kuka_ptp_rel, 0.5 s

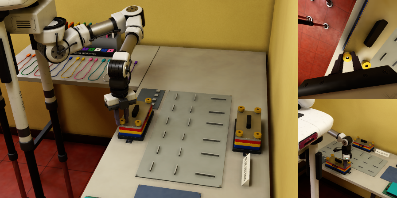R joints -40 99 96 137 88 79 141, 530 -155 72, 0 0 -100, 84 54 0, 25. Torso joints 631. Base. Camera 826 -1416 929, -13 85 -51, 99 12 -4

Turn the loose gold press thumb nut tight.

PTP_REL {A1 -0.01, A2 0.02, A3 0.00, A4 0.02, A5 -0.04, A6 0.01, A7 2.42}
GRIP(40.5)
